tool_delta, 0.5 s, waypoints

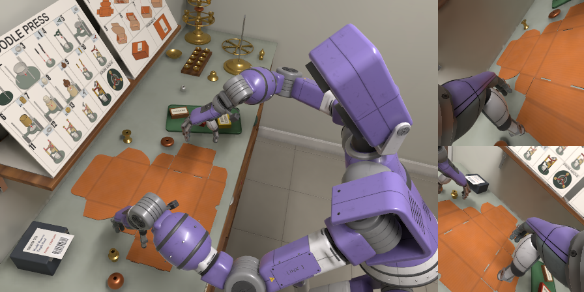R 5 779 837, 4 100 3, -100 4 9, 75, tips 15 2 124, 21 92 126, 4 92 125, -12 93 122. L -177 917 551, 1 99 -14, 71 -10 -70, 78, tips 15 -1 124, 21 -93 126, 4 -94 125, -12 -93 122. Base. Camera 1000, 6 69 72, 100 -8 0

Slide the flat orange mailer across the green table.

R428541578502496481497t500501500i500499500m500498500r500499500 L501499510500500500494t500498500i500503500m500503500r500501500 B500500500
